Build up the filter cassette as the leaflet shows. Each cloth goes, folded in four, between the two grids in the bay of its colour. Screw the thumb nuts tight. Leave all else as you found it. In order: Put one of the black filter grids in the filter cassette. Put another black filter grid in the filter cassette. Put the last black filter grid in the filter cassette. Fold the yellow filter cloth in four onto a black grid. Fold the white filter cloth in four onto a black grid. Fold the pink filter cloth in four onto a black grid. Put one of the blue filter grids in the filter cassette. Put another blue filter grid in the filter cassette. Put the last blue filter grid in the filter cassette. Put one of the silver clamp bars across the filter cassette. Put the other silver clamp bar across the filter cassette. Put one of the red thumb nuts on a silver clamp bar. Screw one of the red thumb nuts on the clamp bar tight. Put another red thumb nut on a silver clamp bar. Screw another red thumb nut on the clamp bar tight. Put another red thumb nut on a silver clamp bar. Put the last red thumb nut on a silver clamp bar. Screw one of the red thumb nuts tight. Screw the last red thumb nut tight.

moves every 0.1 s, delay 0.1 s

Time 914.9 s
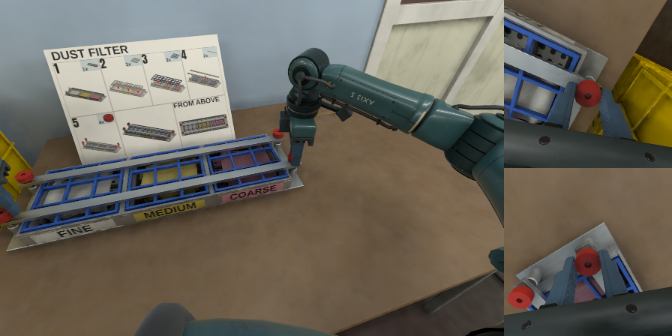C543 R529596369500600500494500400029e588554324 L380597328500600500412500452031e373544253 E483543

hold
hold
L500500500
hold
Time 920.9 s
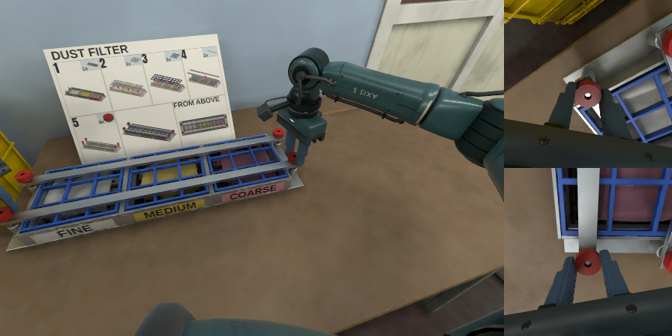C543 R529596369500600500461500592030e589548324 L380597328500600500558500581030e374546253 E483543

R500500500499530500500 L500500500500530500500
R500500500499530500500 L500500500500530500500
R500500500500530500500 L500500499500530500500
R500500500500530500500 L500500499500530500500
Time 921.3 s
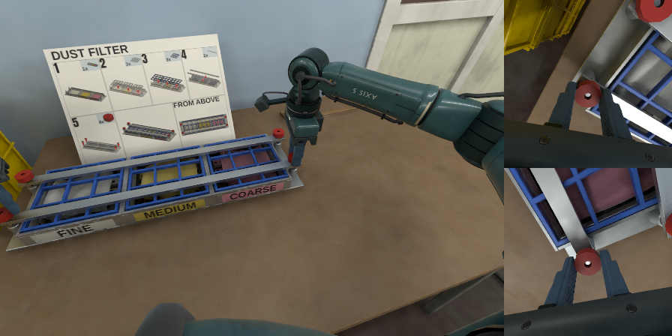C543 R529596369500600500504500600030e589549324 L380597328500600500587500549030e374546253 E483543

R500500500499530500500 L500500499500530500500
R500500500499530500500 L500500499500529500500
R500500500500530500500 L500500499500529500500
R500500500500530500500 L500500499500530500500
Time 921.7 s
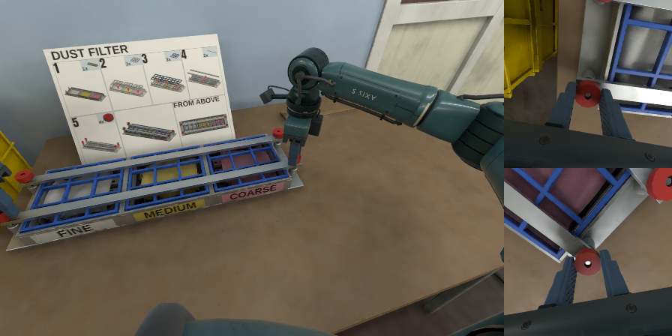C543 R529596369500600500546500589030e589550324 L380598328500600500600500508030e374546253 E483543

R500500500500530500500 L500500499500530500500
R500500500500530500500 L500500499500530500500
R500500500500530500500 L500500499500530500500
R500500500500530500500 L500500499500530500500
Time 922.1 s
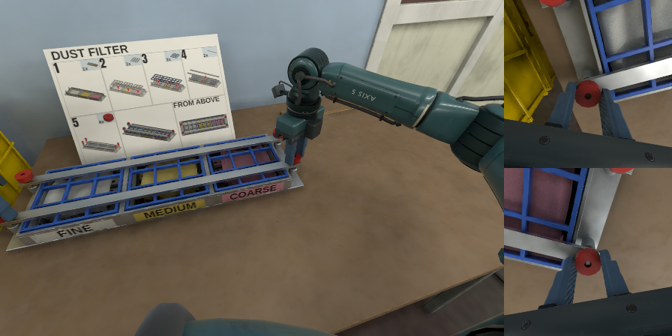C543 R529596369500600500579500561030e588550324 L380598328500600500594500465030e373546252 E483543

R500500500500530500500 L500500500500530500500
R500500500500530500500 L500500500500530500500
R500500500500529500500e500498500 L500500500500530500500e500497502
R500500500500529500500 L500500500500530500500
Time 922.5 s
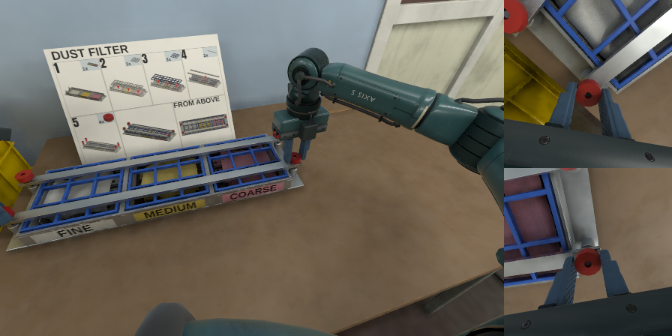C543 R529596369500600500598500522030e588551324 L380598327500600500570500429029e373545252 E483543

R500500500500530500500 L500500500500530500500
R500500500500530500500 L500500500500530500500
R500500500500530500500 L501500500500530500500
R500500500500530500500 L501500500500530500500
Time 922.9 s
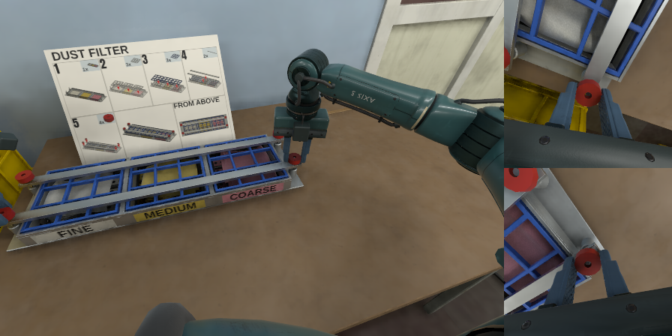C543 R529597369500600500598500479030e588551324 L380598327500600500533500406029e373545253 E483543

R500500500500530500500 L501500500500530500500
R500500500500530500500 L501500500500530500500
R500500500500530500500 L501500500500530500500
R500500500500530500500 L501500500500530500500
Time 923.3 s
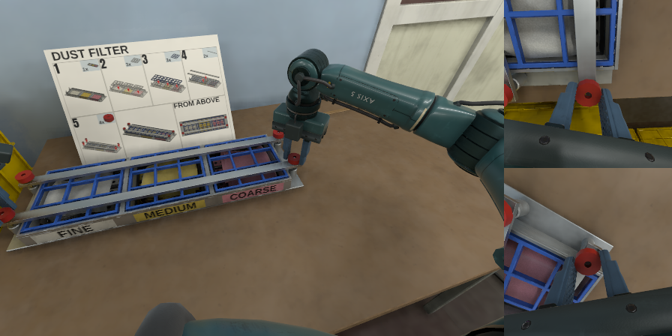C543 R529597369500600500580500440030e588552324 L380598328500600500491500400029e374545253 E483543

R500500500500530500500 L501500499500530500500
R500500500500530500500 L501500499500530500500
R500500500500529500500 L501500499500529500500
R500500500500523500500 L501500499500523500500
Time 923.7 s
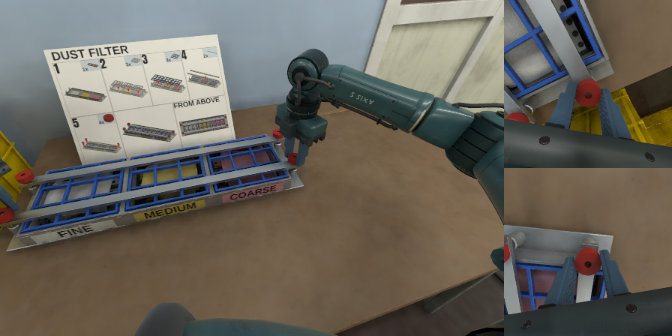C543 R529597369500600500548500412030e588553324 L380598328500600500450500413029e374545253 E483543

R500500500500499500500 L500500500500499500500
hold
hold
hold
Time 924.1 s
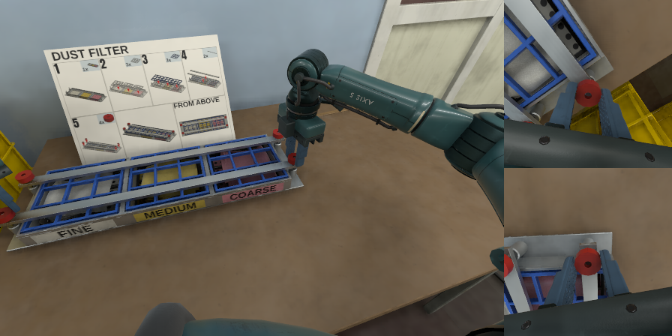C543 R529597369500600500544500410030e588553324 L380598328500600500446500416029e374545253 E483543

hold
R500500500500502500500 L500500500500502500500
R500500500500506500500 L500500500500505500500
R500500500500509500500 L500500500500508500500
R500500500500510500500 L500500500500509500500
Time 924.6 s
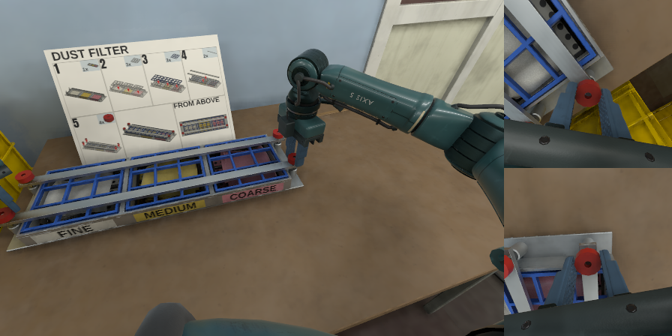C543 R529597369500600500539500408031e588553324 L380598328500600500442500418029e374545253 E483543

R500500500500510500500 L500500500500509500500
R500500500500509500500 L500500500500510500500
R500500500500509500500 L500500500500510500500
R500500500500509500500 L500500500500509500500
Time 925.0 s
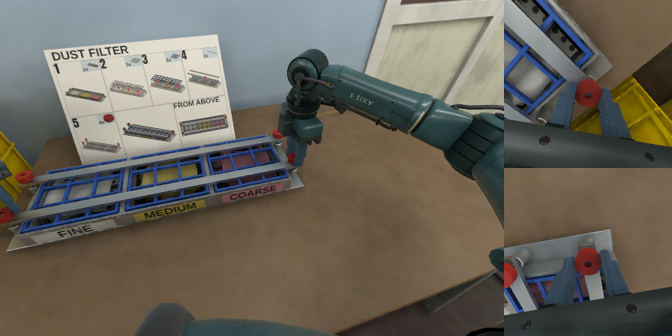C543 R529597369500600500530500405031e588553324 L380598328500600500434500425029e374545253 E483543

R500500500500509500500 L500500500500509500500
R500500500500509500500 L500500500500510500500
R500500500500509500500 L500500500500510500500
R500500500500509500500 L500500500500510500500
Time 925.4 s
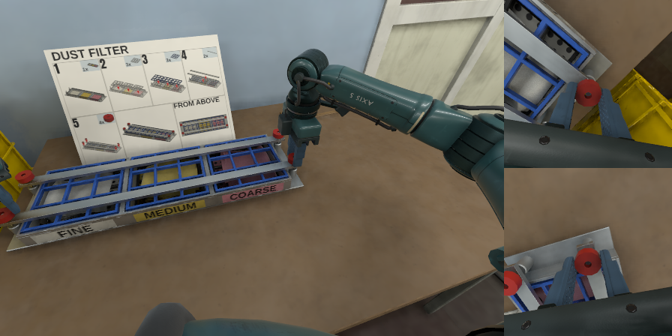C543 R529597369500600500518500402031e588554324 L380598328500600500426500432029e374545253 E483543

R500500500500509500500 L500500500500510500500
R500500500500508500500 L500500499500509500500
R500500500500505500500 L500500499500507500500
L500500499500504500500
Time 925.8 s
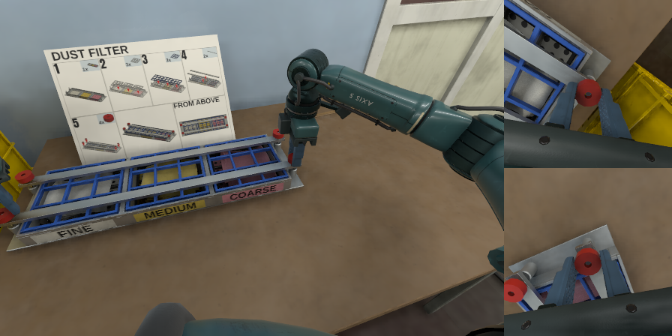C543 R529597369500600500507500400030e588554324 L380598328500600500420500440029e374545253 E483543

hold
hold
R500500500500503500500
R500500500500506500500
R500500500500507500500
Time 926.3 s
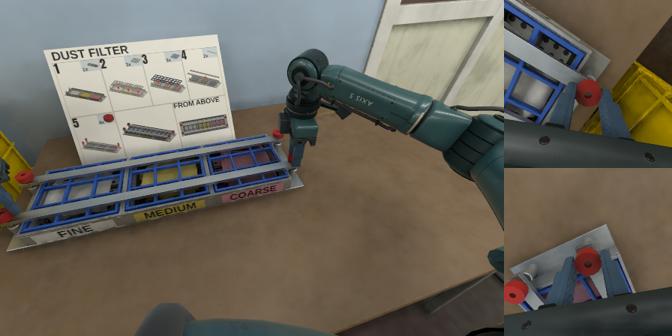C543 R529597369500600500503500400030e588554324 L380598328500600500419500441029e374545253 E483543

R500500500500507500500
R500500500500507500500
R500500500500507500500
R500500500500507500500
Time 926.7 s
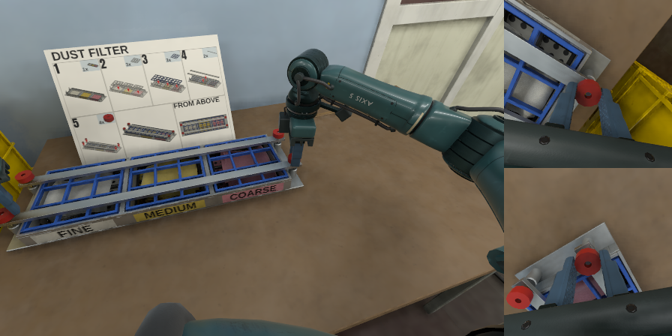C543 R529597369500600500493500400029e587554324 L380598328500600500419500441029e374545253 E483543

R500500500500507500500
R500500500500507500500
R500500500500507500500
hold
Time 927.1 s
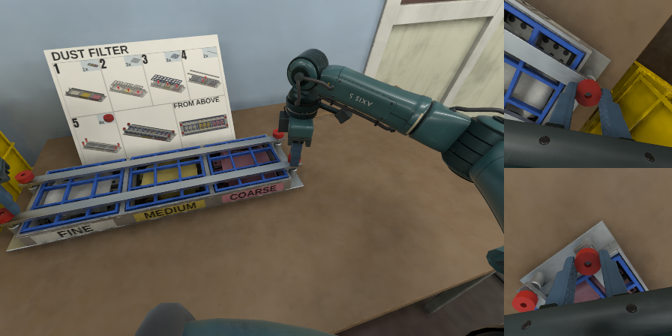C543 R529597369500600500484500401029e587555324 L380598328500600500419500442029e374545253 E483543

hold
R500500500500503500500 L500500499500503500500
L500500499500506500500
L500500499500507500500
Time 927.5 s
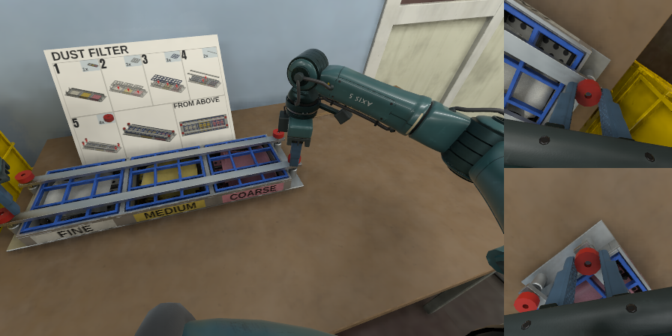C543 R529597369500600500483500401029e587555324 L380598328500600500418500442029e374545253 E483543

L500500499500508500500
L500500499500508500500
L500500499500508500500
hold
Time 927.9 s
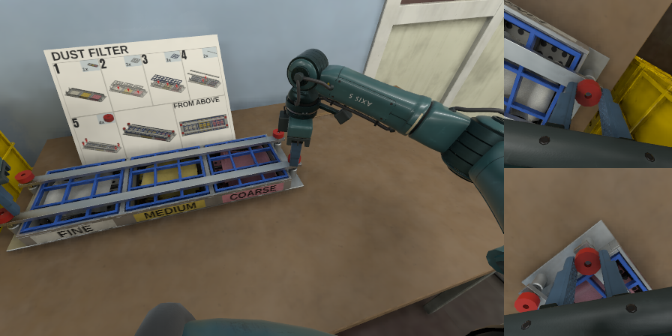C543 R529597369500600500482500402029e587555324 L380598328500600500413500450029e373545253 E483543

hold
L500500500499505500500
L500500500499508500500
L500500500500509500500
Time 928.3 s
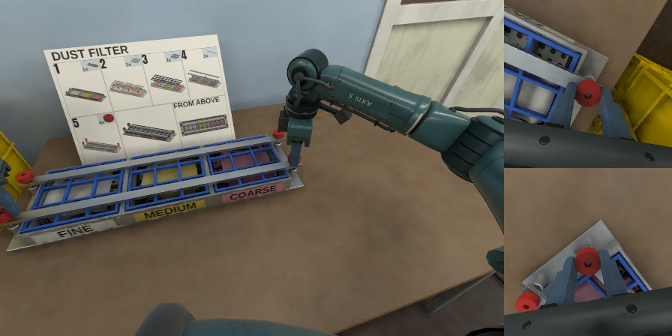C543 R529597369500600500482500402029e587555324 L380598328500600499411500455030e374545253 E483543

L500500500501509500500
L500500500500509500500
L500500500500508500500
L500500500500508500500
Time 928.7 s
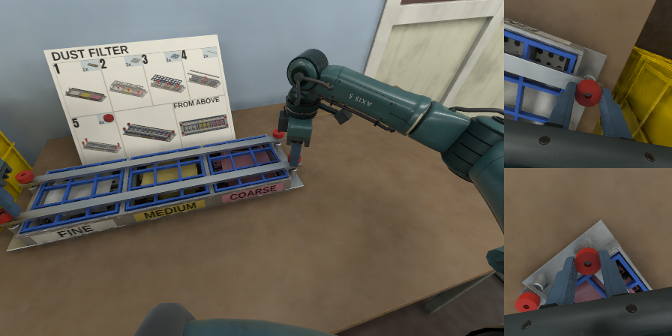C543 R529597369500600500482500402029e587555324 L380598328500600500407500463030e374545253 E483543

L500500499500509500500
L500500499500509500500
L499500500500508500500
L499500500500508500500
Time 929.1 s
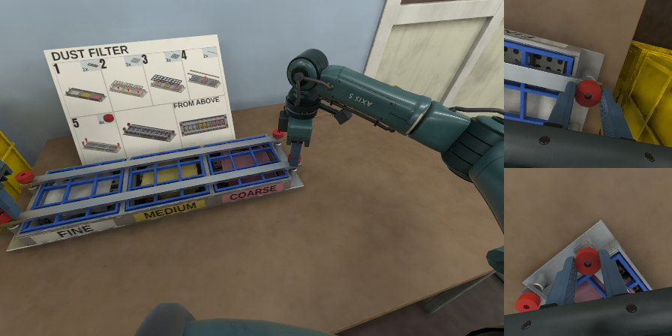C543 R529597369500600500482500402029e587555324 L380598328500600500403500474031e373545253 E483543

L499500500500507500500
L500500500500505500500
hold
hold
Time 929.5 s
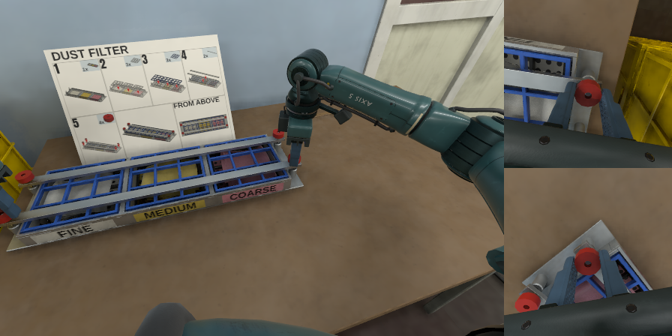C543 R529597369500600500482500402029e587555324 L380598328500600500402500480031e374545253 E483543

R500500500500500500519 L499500499500501500517
hold
L500500500
hold
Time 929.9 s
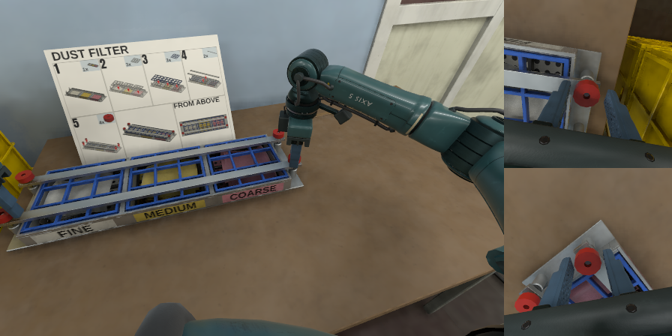C543 R529597369500600500482500402047e587555324 L380598328500600500402500480048e373545253 E483543

hold
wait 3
R500495500 L500494500
R500488500 L500487500
R500478500 L500477500
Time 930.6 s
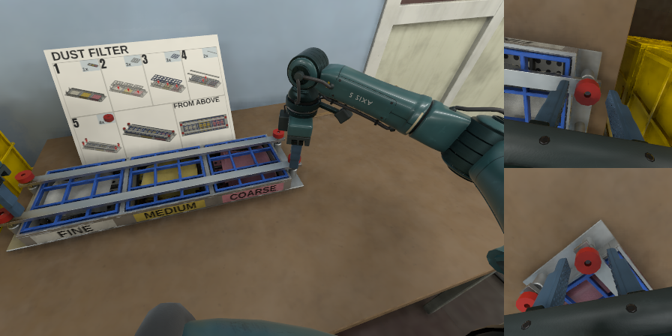C543 R529595369500600500482500402048e587554324 L380595328500600500402500481048e373544253 E483543

R500472499500500500507 L501470498500499500508
R502468494500499500500e504484501 L506466492500495501500
R505468486500497500514e510476499 L512467483500490501512
R509473475500495500500e520475493 L521474474500486500500
